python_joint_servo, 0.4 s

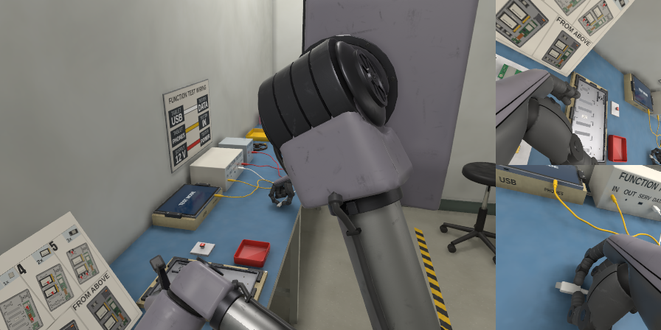R joints -10 49 75 71 -38 -3, 391 -577 810, 0 29 -96, 96 -25 -8, 0, tips 16 35 108, 22 57 110, 5 44 63, -12 42 56, -27 39 52. L joints -32 12 138 52 -63 63, 311 121 985, 4 -97 -23, -81 -17 57, 96, tips 15 12 123, 26 -105 124, 5 -106 125, -16 -106 122, -40 -102 103. Torso joints 546. Base. Camera -52 570 1440, 42 -84 -35, -90 -44 -3
right.servo_j([-0.171, 0.853, 1.308, 1.237, -0.665, -0.049])
right.gripper.move(0.000)
right.move_thumb(0.016, 0.035, 0.108)
right.move_index(0.022, 0.057, 0.110)
right.move_middle(0.005, 0.044, 0.063)
right.move_ring(-0.012, 0.042, 0.056)
right.move_little(-0.027, 0.039, 0.052)
left.servo_j([-0.552, 0.201, 2.401, 0.899, -1.098, 1.102])
left.gripper.move(0.096)
left.move_thumb(0.015, 0.012, 0.123)
left.move_index(0.026, -0.105, 0.124)
left.move_middle(0.005, -0.106, 0.125)
left.move_ring(-0.016, -0.106, 0.122)
left.move_little(-0.040, -0.102, 0.103)
torso.move(0.546)
base.move(0.000, 0.000, 0.000)

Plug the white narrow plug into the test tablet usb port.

right.servo_j([-0.288, 0.939, 1.505, 1.085, -0.629, 0.296])
right.move_thumb(0.018, 0.047, 0.102)
right.move_index(0.021, 0.044, 0.102)
right.move_middle(0.005, 0.045, 0.062)
right.move_ring(-0.012, 0.043, 0.055)
right.move_little(-0.028, 0.041, 0.050)
left.servo_j([-0.553, 0.208, 2.401, 0.901, -1.093, 1.105])
